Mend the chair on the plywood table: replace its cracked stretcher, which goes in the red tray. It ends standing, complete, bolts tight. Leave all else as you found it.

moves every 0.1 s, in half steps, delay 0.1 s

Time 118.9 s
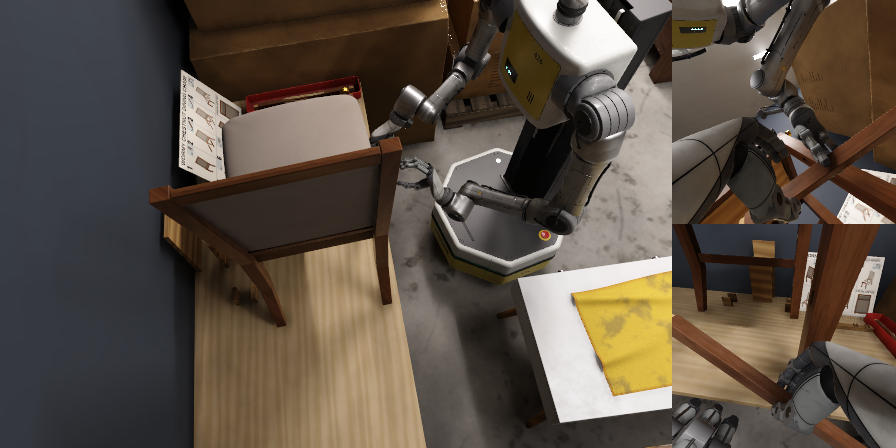C564 R506867486510587452401515507012t516536633i525565635m507565635r489547560e586843568 L519862471401497517490589455058t513486634i524412635m507412635r489411631e635844417

Rt500528488
Rt500528488
R502498500t500528489
Rt500528489
R502500502t500528489
Rt500528488
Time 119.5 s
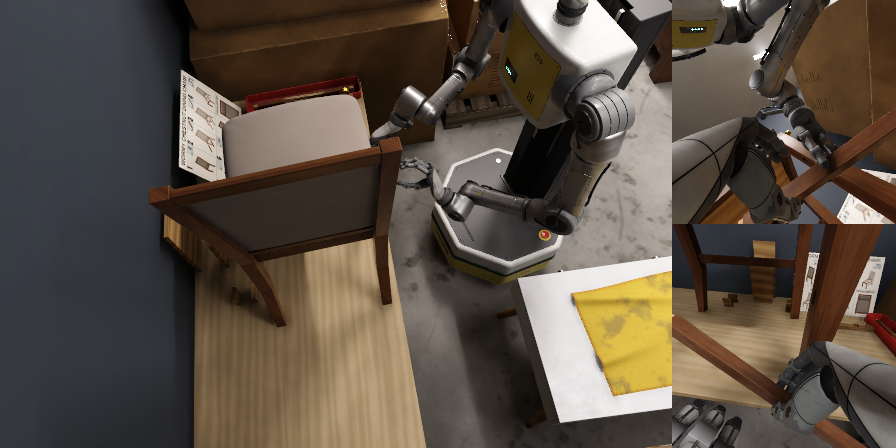C564 R506867486510587452401515507012t516536633i525565635m507565635r489547560e586843568 L519862471401497517489589455058t513486634i524412635m507412635r489411631e635844417

Rt500528488
Rt500528488
Rt499528489
Rt499528489 L490498501500500498500t501497500i500503500m500504500r500503500
Rt499528489 L467496504499498496500t501495500i500505500m500505500r500505500
Rt499528489 L453496508499496494500i500505500m500505500r500505500
Rt499528488 L453498508499496494500t501496501i500505500m500505500r500505500
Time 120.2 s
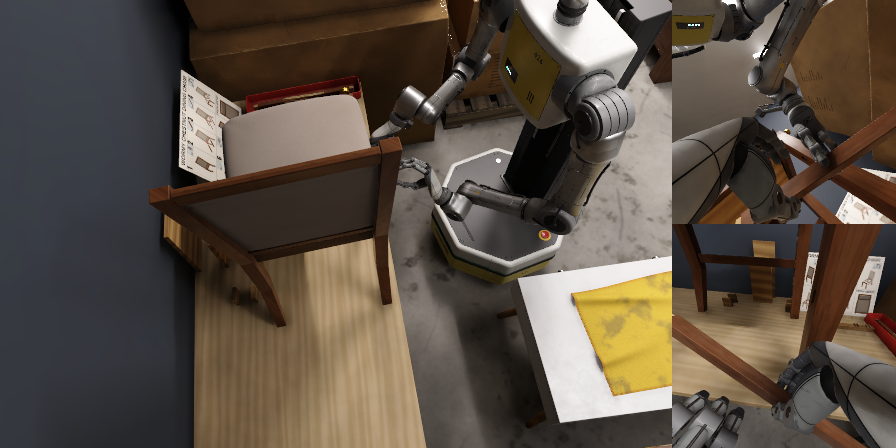C564 R506867486510587452401515507012t516536633i525565635m507565635r489547560e586843569 L516862471401498516491589455053t513484634i524415635m507416635r489414631e633845418

Rt499528488 L461496507499498494500t501496501i500505500m500505500r500505500
Rt499528488 L469496504499498494500i500505500m500505500r500505500
Rt499528489 L477496503t501495500i500505500m500505500r500505500
Rt499528489 L486498502500498498500t501495500i500505500m500505500r500505500
Rt499528489 L492498501t501495500i500505500m500505500r500505500
